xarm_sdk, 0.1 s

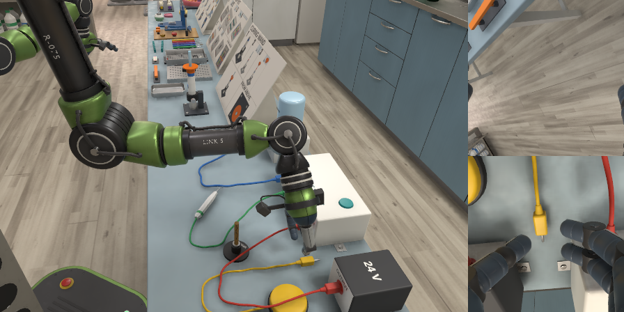R 218 -657 71, 10 -13 -99, 82 58 0, 26, tips 0 -22 146, 12 21 147, -12 21 146. L 648 245 150, 56 3 -83, -83 5 -56, 126, tips 0 75 145, 12 -74 147, -12 -74 147. Base. Camera -316 -743 664, 74 34 -58, 43 -90 1
right.set_servo_cartesian([218.2, -657.4, 71.1, 179.8, 9.6, 125.1])
right.set_gripper_position(172)
right.move_thumb(0.0, -21.9, 145.7)
right.move_index(11.5, 20.9, 146.7)
right.move_middle(-11.5, 20.6, 146.2)
left.set_servo_cartesian([648.3, 244.8, 150.1, -146.1, 2.7, -91.4])
left.set_gripper_position(850)
left.move_thumb(0.0, 75.2, 145.4)
left.move_index(11.5, -74.1, 146.5)
left.move_middle(-11.5, -74.1, 146.5)
base.move(0.0, 0.0, 0.0)

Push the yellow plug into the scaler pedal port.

right.set_servo_cartesian([212.0, -663.1, 64.0, 180.1, 10.0, 125.1])
right.move_thumb(0.0, -21.8, 145.8)
right.move_index(11.5, 21.0, 146.6)
right.move_middle(-11.5, 20.7, 146.2)
left.set_servo_cartesian([648.6, 244.8, 149.9, -146.1, 2.8, -91.4])
base.move(0.1, -0.1, 0.0)
